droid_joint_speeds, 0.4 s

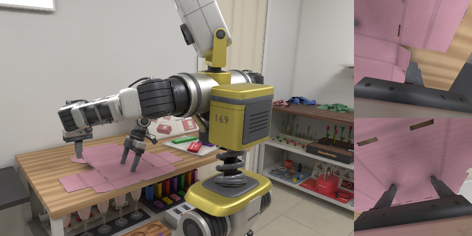R joints 84 9 -116 78 97 -41 -17, 453 64 18, 4 37 -93, -99 11 0, 90. L joints 72 25 -75 52 73 -86 21, 581 226 67, 0 1 -100, 9 100 1, 0. Torso joints 430. Base. Camera -508 647 505, 72 -65 -24, -67 -74 1

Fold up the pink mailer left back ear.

[0.00, 0.00, 0.00, 0.00, 0.00, 0.00, 0.00, 0.18, -0.04, -0.02, 0.14, 0.04, 0.31, 0.07, -0.02, 1.00, 0.003, 0.000, 0.000, 0.000]
